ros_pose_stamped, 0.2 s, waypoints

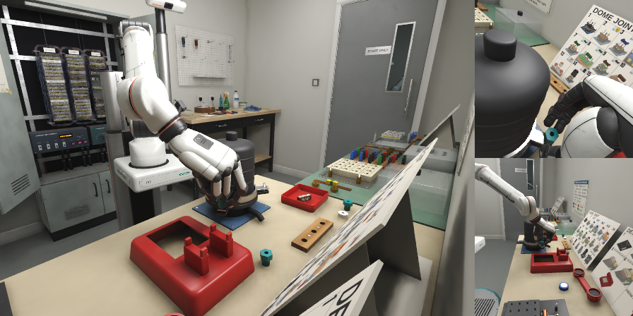R 659 -34 90, -14 21 -97, 83 56 0, 29, tips 21 42 177, 34 92 178, 9 92 178, -14 57 88, -31 56 79. Base. Camera 1123 -361 361, -74 61 -29, 63 77 1
pose: {position: {x: 0.6586, y: -0.0338, z: 0.0897}, orientation: {x: -0.467, y: -0.875, z: -0.060, w: 0.114}}
gripper: {position: 0.0292}
thumb: {thumb_x: 0.0207, thumb_y: 0.0418, thumb_z: 0.1765}
index: {index_x: 0.0342, index_y: 0.0923, index_z: 0.1783}
middle: {middle_x: 0.0089, middle_y: 0.0924, middle_z: 0.1782}
ring: {ring_x: -0.0137, ring_y: 0.0571, ring_z: 0.0881}
little: {little_x: -0.0305, little_y: 0.0564, little_z: 0.0793}
base: {forward: 0.0000, left: 0.0000, turn_left: 0.000}

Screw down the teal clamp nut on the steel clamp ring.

pose: {position: {x: 0.6611, y: -0.0335, z: 0.0889}, orientation: {x: -0.285, y: -0.949, z: -0.039, w: 0.129}}
gripper: {position: 0.0189}
thumb: {thumb_x: 0.0217, thumb_y: 0.0468, thumb_z: 0.1765}
index: {index_x: 0.0332, index_y: 0.0863, index_z: 0.1783}
middle: {middle_x: 0.0089, middle_y: 0.0864, middle_z: 0.1782}
ring: {ring_x: -0.0138, ring_y: 0.0567, ring_z: 0.0936}
little: {little_x: -0.0299, little_y: 0.0558, little_z: 0.0847}
